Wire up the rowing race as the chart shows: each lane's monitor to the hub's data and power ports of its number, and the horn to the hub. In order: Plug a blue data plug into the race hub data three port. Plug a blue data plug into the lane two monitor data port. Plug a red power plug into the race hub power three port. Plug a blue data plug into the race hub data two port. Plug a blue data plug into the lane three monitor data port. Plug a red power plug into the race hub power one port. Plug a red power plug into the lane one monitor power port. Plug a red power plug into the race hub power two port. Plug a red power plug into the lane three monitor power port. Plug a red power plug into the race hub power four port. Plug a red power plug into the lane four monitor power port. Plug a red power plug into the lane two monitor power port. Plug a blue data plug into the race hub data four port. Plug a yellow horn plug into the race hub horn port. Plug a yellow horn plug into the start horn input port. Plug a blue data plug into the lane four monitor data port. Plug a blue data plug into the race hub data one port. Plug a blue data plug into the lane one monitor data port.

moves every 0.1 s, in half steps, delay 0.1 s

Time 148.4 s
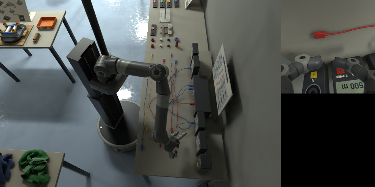C558 R535858343545588487544491590021t500477657i530625657m500521660r470625657e508735430

R499504507500534500500
R498504505500534500500e509498533
R499502507500534500500
R499502507501534502500
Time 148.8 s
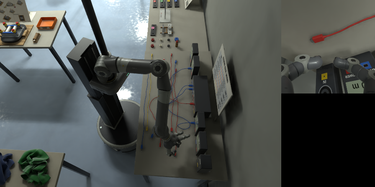C558 R534858344541588477563490577021t500477657i530625657m500521660r470625657e510734436

R499504507503532501500
R498504505500534500500e505500524
R497504504500534500500
R499502507500534500500
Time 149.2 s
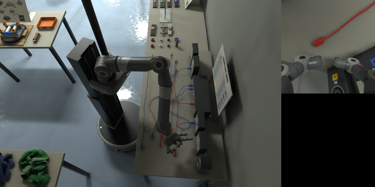C558 R534859346533589467583489555021t500477657i530625657m500521660r470625657e511732443

R501502506500534500500e502496519
R500504504500532500500
R498504505501532502500
R498502505503534501500e496486502
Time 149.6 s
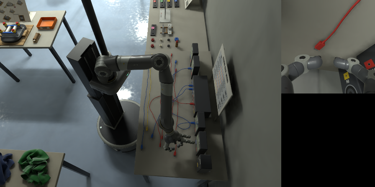C558 R533860347524589460594489531021t500477657i530625657m500521660r470625657e511730445

R498502505502534499500
R501504506500534500500
R500502504500532500500
R500502504500530500500
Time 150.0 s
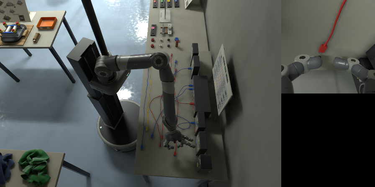C558 R533861348513589456599488505021t500477657i530625657m500521660r470625657e511729446

R500504504500530500500
R497504504500530500500
R499502503500524500500
R500502500500518500500
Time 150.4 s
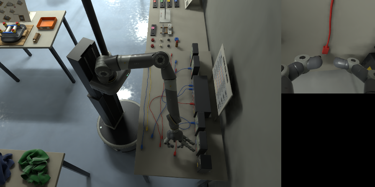C558 R532861349503589455598488483021t500477657i530625657m500521660r470625657e513737454

R500500500500510500500
hold
hold
R501520488500502500500
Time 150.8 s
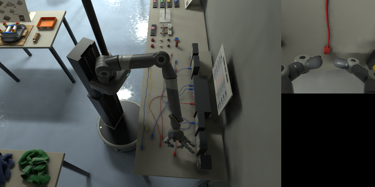C558 R532862349500589455597488477021t500477657i530625657m500521660r470625657e514739456

R504540476
R504544476
R503538483
R501530493
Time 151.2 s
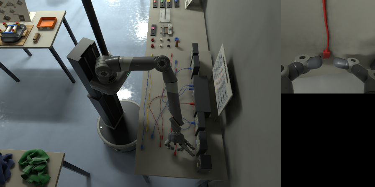C558 R533869344499589455596488476021t500477657i530625657m500521660r470625657e514748451

R499522498
R502514499
R500508500
hold
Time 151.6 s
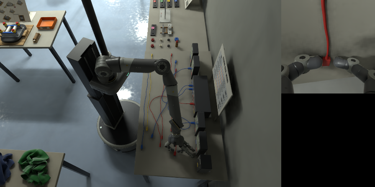C558 R533874344500589455596488476021t500477657i530625657m500521660r470625657e514751450

hold
R500502500t500505500m500496500
Rm500495500
hold
